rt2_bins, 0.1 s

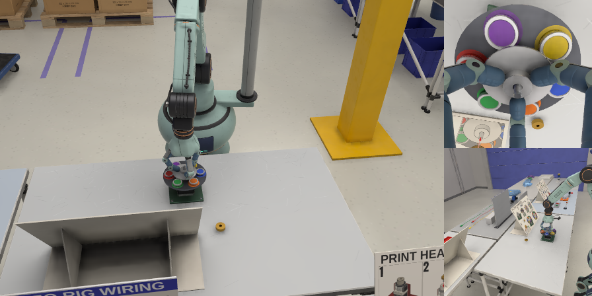R 410 -20 88, 0 0 -100, 16 99 0, 30, tips 0 -24 132, 20 11 132, -20 11 132. Base. Camera 1454 64 990, -79 2 -61, 1 100 2

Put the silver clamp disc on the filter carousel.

0 128 128 128 128 128 128 193 128 128 128 128 128 128 127 129 128 128 128 128
